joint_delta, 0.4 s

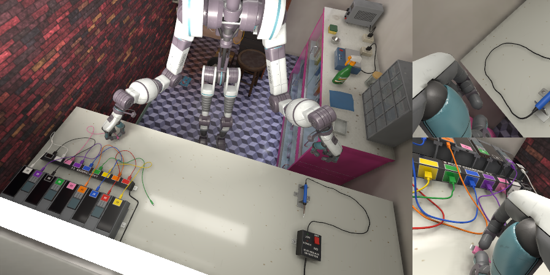R joints 3 14 34 113 5 -75 23, 482 -617 28, 14 0 -99, 65 -76 9, 0, tips 27 43 134, 27 69 136, 9 56 79. L joints 30 18 9 111 -15 -111 39, 620 483 201, 0 1 -100, -50 -87 -1, 3, tips 24 -41 133, 27 -75 135, 9 -55 93. Torso joints 568. Base. Camera 1072 -109 1102, -50 2 -86, -4 100 5

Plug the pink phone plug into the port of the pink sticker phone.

R489494499482510526492500t501512494i502490494m500500500 L500500499500499500500499t500500501i500500501m500500501 B500500500
